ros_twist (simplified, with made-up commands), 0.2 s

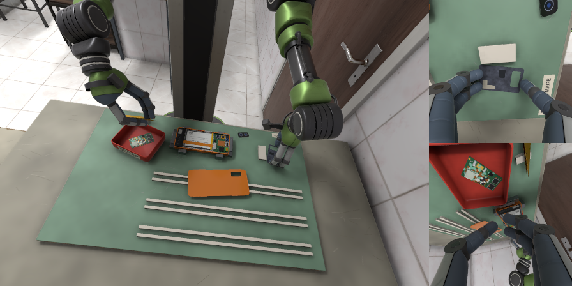R 440 -92 953, 8 63 -78, -96 26 11, 8, tips 0 -13 145, 12 12 147, -12 12 147. L 443 301 869, 1 -1 -100, -98 19 -1, 58, tips 0 39 146, 12 -35 147, -12 -36 147. Base. Camera 797 59 1388, -57 7 -82, -6 99 13

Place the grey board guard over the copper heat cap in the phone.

right_twist: {linear: {x: 0.000, y: 0.000, z: 0.000}, angular: {x: 0.00, y: 0.00, z: 0.00}}
right_gripper: {position: 0.008}
right_thumb: {thumb_x: 0.000, thumb_y: 0.000, thumb_z: 0.000}
right_index: {index_x: 0.000, index_y: 0.000, index_z: 0.000}
right_middle: {middle_x: 0.000, middle_y: 0.000, middle_z: 0.000}
left_twist: {linear: {x: 0.000, y: 0.000, z: 0.000}, angular: {x: 0.00, y: 0.00, z: 0.00}}
left_gripper: {position: 0.041}
left_thumb: {thumb_x: 0.000, thumb_y: 0.000, thumb_z: 0.000}
left_index: {index_x: 0.000, index_y: 0.020, index_z: 0.000}
left_middle: {middle_x: 0.000, middle_y: 0.016, middle_z: 0.000}
cmd_vel: {linear: {x: 0.000, y: 0.000}, angular: {z: 0.00}}
